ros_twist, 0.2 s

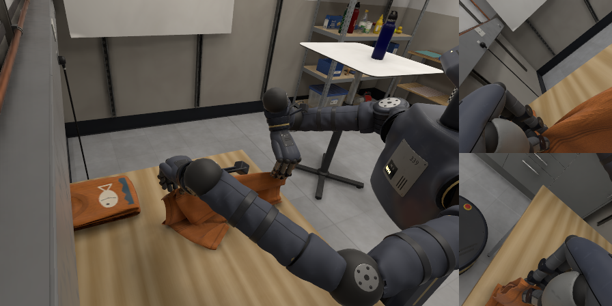R 419 -64 122, 4 -7 -100, -46 88 -8, 0, tips 16 37 125, 22 51 126, 4 49 127, -13 47 122, -28 49 110. L 709 63 145, 15 -26 -95, -44 84 -30, 0, tips 16 -36 125, 22 -52 126, 3 -51 126, -13 -47 122, -27 -49 109. Base. Camera 628 625 637, -5 -83 -55, -99 -1 11

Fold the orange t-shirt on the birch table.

right_twist: {linear: {x: -0.019, y: 0.038, z: -0.034}, angular: {x: -0.15, y: -0.07, z: 0.00}}
right_gripper: {position: 0.000}
right_thumb: {thumb_x: 0.000, thumb_y: 0.000, thumb_z: 0.000}
right_index: {index_x: 0.000, index_y: 0.000, index_z: 0.000}
right_middle: {middle_x: 0.000, middle_y: 0.000, middle_z: 0.000}
right_ring: {ring_x: 0.000, ring_y: 0.000, ring_z: 0.000}
right_little: {little_x: 0.000, little_y: 0.000, little_z: 0.000}
left_twist: {linear: {x: -0.021, y: 0.045, z: -0.053}, angular: {x: -0.21, y: -0.15, z: 0.00}}
left_gripper: {position: 0.000}
left_thumb: {thumb_x: 0.000, thumb_y: 0.000, thumb_z: 0.000}
left_index: {index_x: 0.000, index_y: 0.000, index_z: 0.000}
left_middle: {middle_x: 0.000, middle_y: 0.006, middle_z: 0.002}
left_ring: {ring_x: 0.000, ring_y: 0.000, ring_z: 0.000}
left_little: {little_x: 0.000, little_y: 0.000, little_z: 0.000}
cmd_vel: {linear: {x: 0.000, y: 0.000}, angular: {z: 0.00}}
